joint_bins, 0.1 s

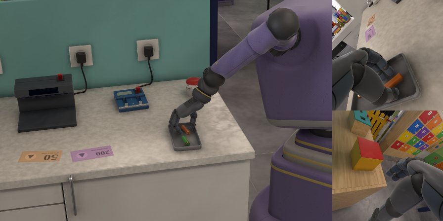R joints 135 7 -76 95 -95 104 -94, 479 31 323, 0 0 -100, 100 0 0, 83, tips 17 -11 104, 26 92 107, 7 92 107. L joints 55 132 -84 130 41 -34 97, 273 613 19, 0 -1 -100, -57 -82 1, 26, tips 17 -19 105, 26 -61 106, 7 -61 106. Torso joints 183. Camera -618 1953 915, 52 -72 -46, -82 -57 -3

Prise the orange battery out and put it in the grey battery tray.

128 128 128 128 128 128 128 255 128 128 128 128 128 128 128 128 128 127 129 129 128 129 129 127 89 128 129 128 128 126 128 128 126 128 128
